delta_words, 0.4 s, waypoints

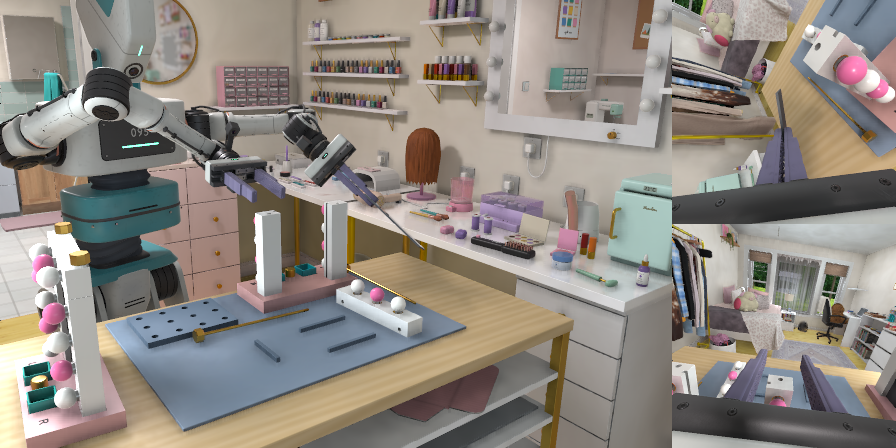R -141 253 1152, 56 17 -81, -82 0 -57, 55. L 86 309 1342, 70 60 -39, -68 73 -11, 3. Base. Camera 503, 0 27 96, 100 -1 0

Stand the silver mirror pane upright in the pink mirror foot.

R right 0 tipaway 0 L right 0 tipaway 0 close 3 B537500500
